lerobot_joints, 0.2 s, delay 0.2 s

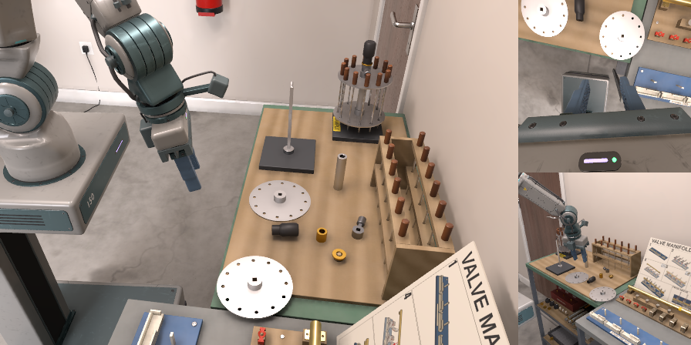R joints -9 7 -41 126 20 42 -58, 418 -173 249, 22 5 -98, 20 -98 -1, 44. Torso joints 541. Camera 553 -733 691, -4 79 -61, 100 5 0
{"j1.pos": -8.5, "j2.pos": 6.5, "j3.pos": -41.5, "j4.pos": 125.8, "j5.pos": 20.2, "j6.pos": 41.9, "j7.pos": -58.0, "grip.pos": 40, "t1.pos": 540.9}

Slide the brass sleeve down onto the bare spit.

{"j1.pos": -0.6, "j2.pos": 18.7, "j3.pos": -29.7, "j4.pos": 123.6, "j5.pos": 46.1, "j6.pos": 33.6, "j7.pos": -81.6, "grip.pos": 40, "t1.pos": 540.9}
